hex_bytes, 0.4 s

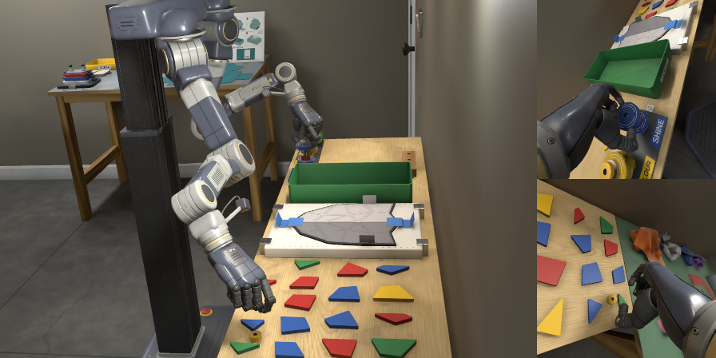R -92 702 1068, 0 100 0, 73 0 -69, 24, tips 16 20 106, 17 74 108, 6 44 74, -10 40 66, -22 39 60. L 59 672 1902, -7 100 -5, -60 0 80, 33, tips 16 -14 110, 16 -79 111, 6 -45 63, -10 -43 56, -22 -41 51. Base. Camera 775, -3 38 93, 100 8 0

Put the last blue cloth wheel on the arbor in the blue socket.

800800800800800800BF78008008008008008008008008008008008008008008007F97FF85D800800800D07800800800800800800800800800800800800800800800800800800
